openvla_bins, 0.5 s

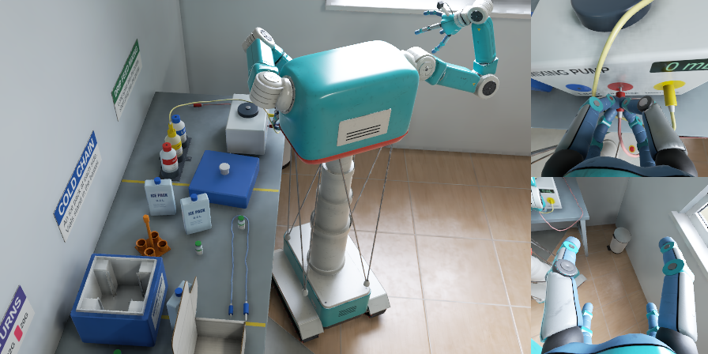R 617 -542 2078, -56 13 82, 80 -16 57, 126, tips 0 -73 123, 72 0 123, 0 72 123, -72 0 123. L 38 -212 2226, -72 53 44, -45 -85 29, 5, tips 0 6 121, 5 0 121, 0 -13 121, -16 0 122. Base. Camera 1485, 0 -71 -70

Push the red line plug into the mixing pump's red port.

128 128 128 128 128 128 255 128 128 128 128 128 128 128 128 128 128 128 128 118 129 129 128 128 128 0 128 124 124 122 128 123 128 134 123 133 128 123 128 128 128
